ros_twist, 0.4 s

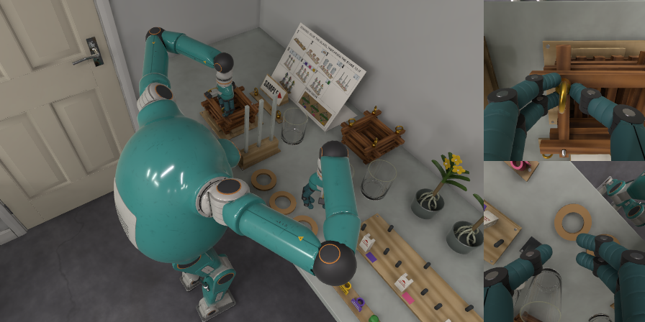R 305 -313 206, -1 -1 -100, -70 71 0, 25, tips 0 -22 146, 12 21 147, -12 20 146. L 310 264 131, 0 0 -100, 6 100 0, 6, tips 0 14 145, 12 -12 147, -12 -7 147. Base. Camera -232 -705 1178, 34 53 -78, 85 -53 1

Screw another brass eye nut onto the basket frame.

right_twist: {linear: {x: 0.000, y: 0.000, z: 0.000}, angular: {x: 0.00, y: 0.00, z: 0.00}}
right_gripper: {position: 0.025}
right_thumb: {thumb_x: 0.000, thumb_y: 0.000, thumb_z: 0.000}
right_index: {index_x: 0.000, index_y: 0.000, index_z: 0.000}
right_middle: {middle_x: 0.000, middle_y: 0.000, middle_z: 0.000}
left_twist: {linear: {x: -0.005, y: 0.002, z: -0.005}, angular: {x: 0.00, y: 0.00, z: 0.00}}
left_gripper: {position: 0.000}
left_thumb: {thumb_x: 0.000, thumb_y: 0.000, thumb_z: 0.000}
left_index: {index_x: 0.000, index_y: 0.000, index_z: 0.000}
left_middle: {middle_x: 0.000, middle_y: 0.000, middle_z: 0.000}
cmd_vel: {linear: {x: 0.000, y: 0.000}, angular: {z: 0.000}}
